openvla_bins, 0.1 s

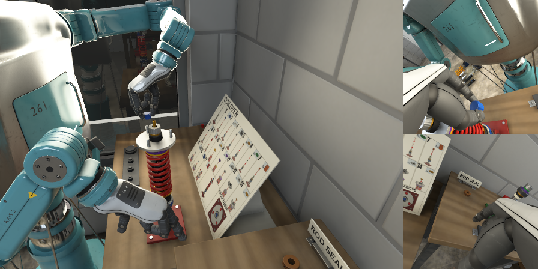R -94 183 492, 2 78 62, 99 8 -14, 72, tips 15 -12 123, 16 105 124, 6 44 74. L -151 -57 715, 1 86 51, 78 -33 54, 6, tips 16 -31 124, 17 -59 126, 6 -45 63. Base. Camera 1329, 0 -86 -51

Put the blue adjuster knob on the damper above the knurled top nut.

128 128 128 128 128 128 190 128 128 128 128 128 128 128 128 128 132 126 111 127 123 125 0 129 127 128 128 128 128 128 128 128 128 128 128
